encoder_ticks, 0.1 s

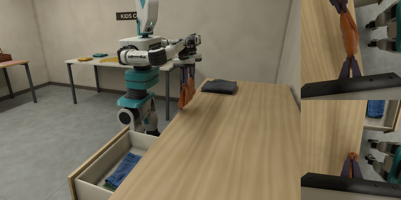R joints 96 31 -84 116 95 -96 -3, 381 -87 1034, 6 0 -100, -100 3 -6, 8. L joints 97 32 -85 116 -84 95 -6, 381 93 1033, 6 0 -100, -100 2 -6, 8. Torso joints 402. Base. Camera 740 -1341 1436, -41 84 -36, 91 42 -3
3139,2397,1096,3368,3130,956,2018,8,3150,2413,1083,3373,1091,3128,1975,8,402,0,0,2048

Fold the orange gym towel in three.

3111,2395,1078,3345,3105,973,1995,6,3122,2412,1065,3350,1065,3111,1952,6,402,0,0,2048
